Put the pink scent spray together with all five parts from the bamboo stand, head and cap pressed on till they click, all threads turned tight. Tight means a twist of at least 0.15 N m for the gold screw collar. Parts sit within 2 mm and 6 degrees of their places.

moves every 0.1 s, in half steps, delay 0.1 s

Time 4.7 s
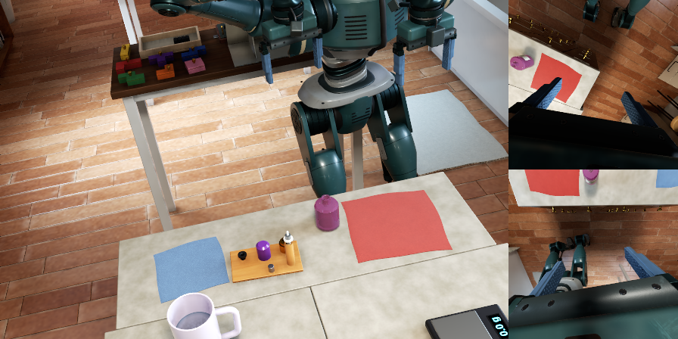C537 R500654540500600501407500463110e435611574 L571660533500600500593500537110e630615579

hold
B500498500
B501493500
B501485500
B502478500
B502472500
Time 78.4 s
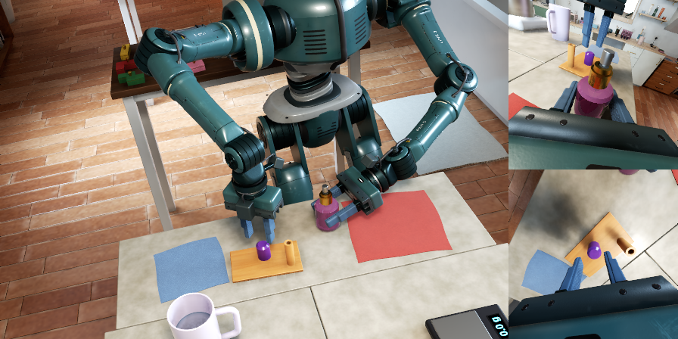C537 R472710470500600500590500456040e432623525 L506715489411526461460500592054e600689568

hold
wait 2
R502514498
R502528498
R500538498e515506489
R500542498
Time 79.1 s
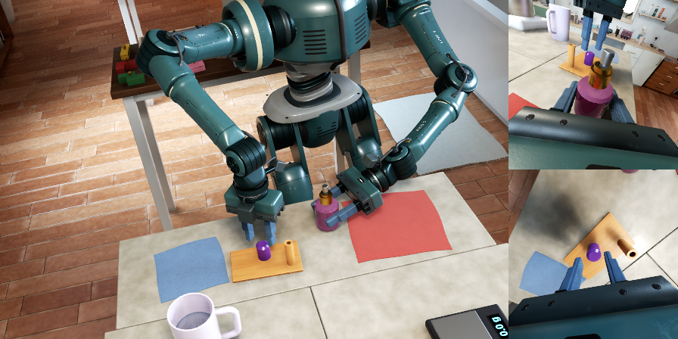C537 R473713470500600500590500456040e432624524 L506715489411526461460500592054e600689568

R502536500
R502524500
R500510498
R500504500
hold
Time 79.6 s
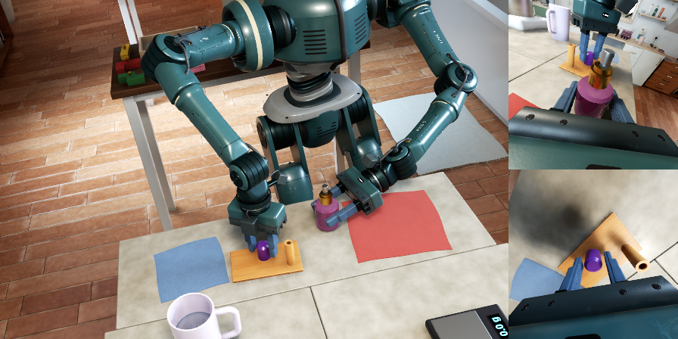C537 R473721470500600500590500456040e435626522 L506715489411526461460500592054e600689569

R500500500500500500460
hold
hold
hold
hold
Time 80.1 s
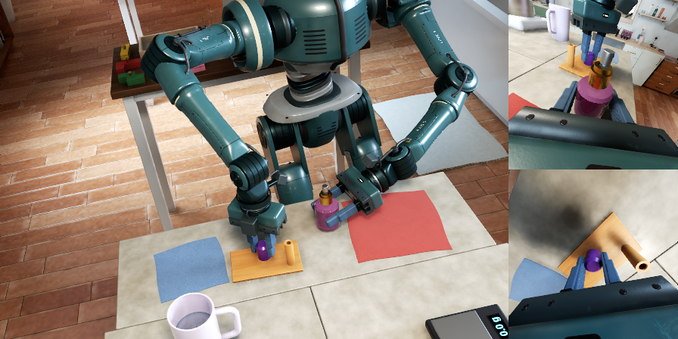C537 R473721470500600500590500456028e435626522 L506715489411526461460500592054e600689569

hold
R505484503
R513464507
R535446520
R556440533
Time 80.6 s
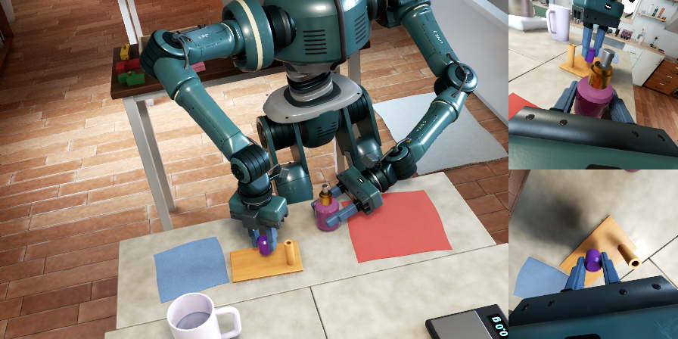C537 R475716471500600500590500456028e435624522 L506715489411526461460500592054e600689569

R569436540
R571436542
R571436542
R571434540e525464509
R573434540e525470507
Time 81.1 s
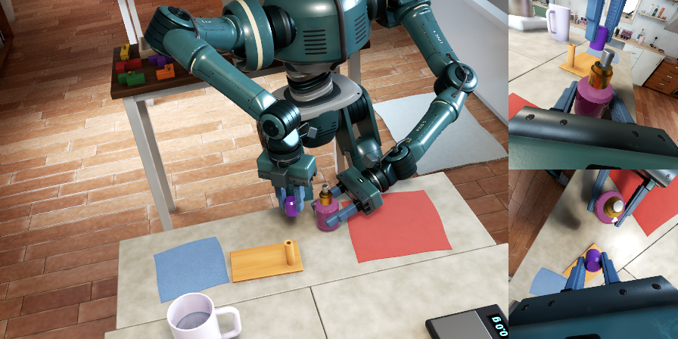C537 R493699482499600499590500456028e440613525 L506715489411526461460500592054e600689569

R571444542e520484500
R564478536e524496491
R553516530502500498500e524512483
R531534517e512524480
R513534507e503524484
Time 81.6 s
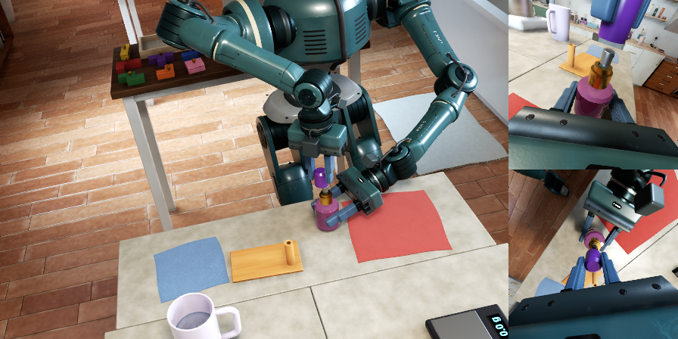C537 R509693491500600500590501456028e446610524 L506715489411526461460500592054e600689568

R502524500
R500512498
hold
hold
R500502500
hold
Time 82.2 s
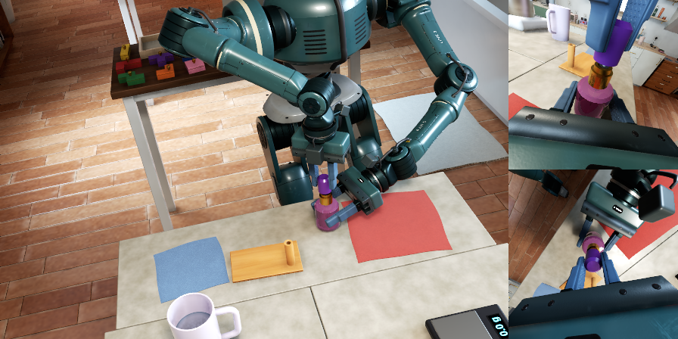C537 R509697491500600500590500456028e447613522 L506715489411526461460500592054e600689569

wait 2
R500502500
R500506500
R500510500
R502510498
R502510498
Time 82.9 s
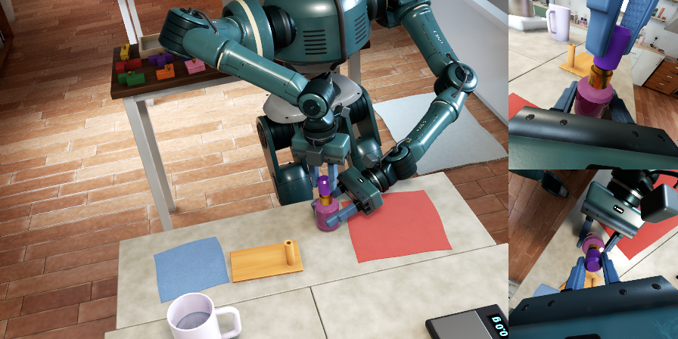C537 R509698491500600500590500456028e447613522 L506715489411526461460500592054e600689568

R500510500
R498512500
R498512500
R498514500500500500500
R500518500
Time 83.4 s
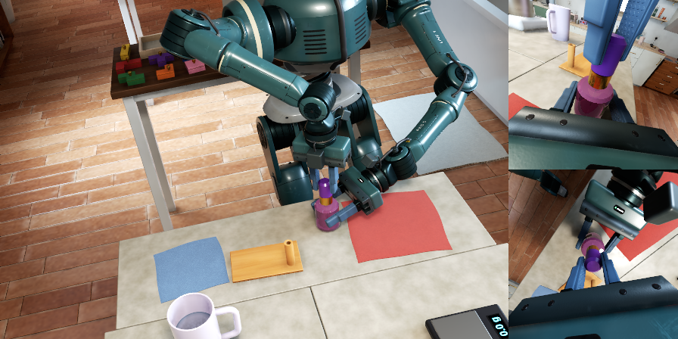C537 R510700491500600500590500456028e448614521 L506715489412526461460500592054e600689568

R498524500
R498528500
R500502498500500500500 L500502498
hold
hold
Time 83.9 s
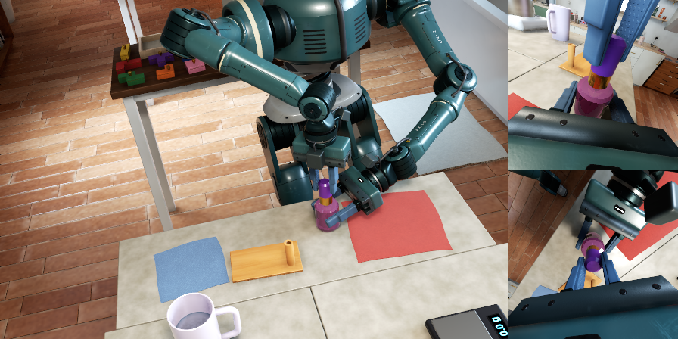C537 R510700491500600500590500456028e448614521 L506715489412526461460500592054e600689568

R500500500
hold
hold
R500498500
R500496500
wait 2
R500498500
R500500500500500500522 L500502498502500500526
R500502500
